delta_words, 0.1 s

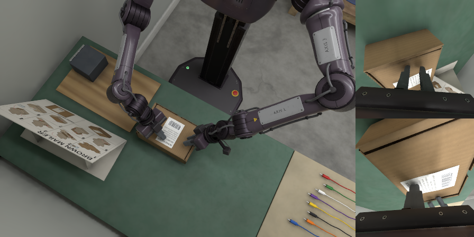R -27 1081 263, 43 84 -33, 67 -6 74, 0. L 78 1079 244, -59 81 -1, -57 -42 -71, 20. Base. Camera 1974, 3 95 30, 100 -3 0

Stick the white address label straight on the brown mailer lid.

R right 8 down 4 away 15 tipnear 3 cw 3 tipleft 3 L down 6 tipaway 0 open 1
